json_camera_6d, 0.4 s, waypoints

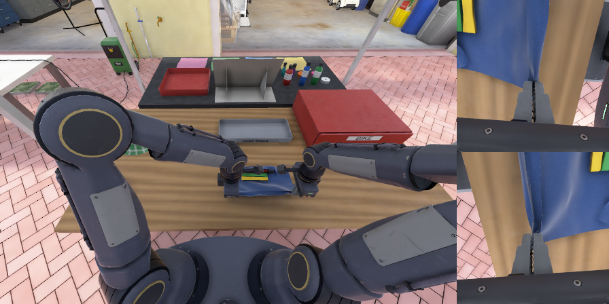R 254 150 638, 1 63 78, 0 -78 63, 2. L 9 152 638, 0 62 78, 0 78 -62, 2. Base. Head 0 52. Camera 693, 0 -62 -78
{"right": {"position": [0.254, 0.150, 0.638], "rotation": [-1.000, 0.002, 0.005, 0.002, -0.780, 0.626], "gripper": 0.002}, "left": {"position": [0.009, 0.152, 0.638], "rotation": [1.000, -0.002, 0.001, 0.002, 0.783, -0.622], "gripper": 0.002}, "base": [0.000, 0.000, 0.000], "head": [-0.001, 0.900]}

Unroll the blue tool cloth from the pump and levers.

{"right": {"position": [0.255, 0.197, 0.649], "rotation": [-1.000, 0.001, -0.005, -0.004, -0.782, 0.623], "gripper": 0.000}, "left": {"position": [0.008, 0.197, 0.648], "rotation": [1.000, -0.002, 0.001, 0.002, 0.783, -0.622], "gripper": 0.000}, "base": [0.000, 0.000, 0.000], "head": [-0.001, 0.900]}
